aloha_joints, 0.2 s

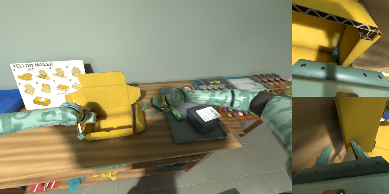R joints 83 49 -95 101 -94 36 -139, 536 -109 57, 26 67 -69, 5 71 71, 62. L joints 99 45 -115 105 73 -63 89, 557 219 22, 42 -3 -91, 7 100 0, 9. Torso joints 275. Base. Head -13 42. Camera 173 -19 516, 72 -16 -68, -22 -98 0
[1.726, 0.778, -2.013, 1.831, 1.269, -1.107, 1.551, 0.08, 1.444, 0.852, -1.653, 1.761, -1.641, 0.634, -2.422, 0.57, 0.275, 0.000, 0.000, 0.000, -0.219, 0.742]

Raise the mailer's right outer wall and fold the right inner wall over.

[1.715, 0.776, -2.011, 1.830, 1.243, -1.094, 1.561, 0.00, 1.471, 0.804, -1.660, 1.766, -1.705, 0.640, -2.325, 0.64, 0.275, 0.000, 0.000, 0.000, -0.220, 0.742]
